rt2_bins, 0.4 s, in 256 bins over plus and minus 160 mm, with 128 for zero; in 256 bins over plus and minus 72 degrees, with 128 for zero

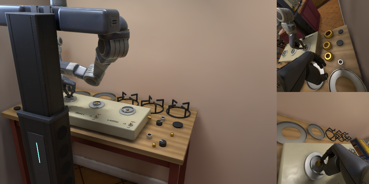R 306 210 106, 0 -1 -100, 76 -65 1, 0, tips 8 42 121, 17 53 124, 7 45 63, -10 43 56, -22 42 51. L 473 454 158, 15 8 -99, 85 49 17, 21, tips 15 -29 124, 23 -65 125, 6 -65 126, -10 -40 66, -21 -39 60. Base. Camera -706 -613 637, 87 32 -37, 36 -93 3

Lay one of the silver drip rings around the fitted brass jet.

0 128 128 128 128 128 128 233 127 109 134 125 150 134 127 127 134 128 126 134 128 127 132 128 128 128 128 128 128 199 128 128 128 128 128 128 128 128 128 128 128 128 128 128 128 128 128 128
